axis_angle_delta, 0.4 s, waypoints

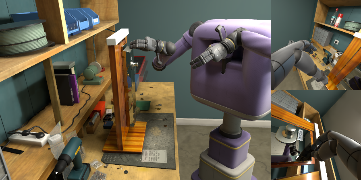R 501 -283 505, 71 -71 1, 60 61 51, 2, tips 15 31 106, 26 48 107, 7 48 107. L 422 39 473, 43 -70 -58, -87 -50 -4, 83, tips 17 11 104, 26 -92 107, 7 -92 107. Camera 1137 591 718, -54 -75 -38, -80 60 -5

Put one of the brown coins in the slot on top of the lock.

right position: -0.3 0.5 0.3; rotation: -0.77 0.63 0.03 0.2; gripper: 3.2; thumb: 0.2 -1.5 0.0; index: 0.0 1.6 0.0; middle: 0.0 1.6 0.0
left position: 0.0 0.0 0.0; rotation: -0.28 -0.96 0.08 0.1
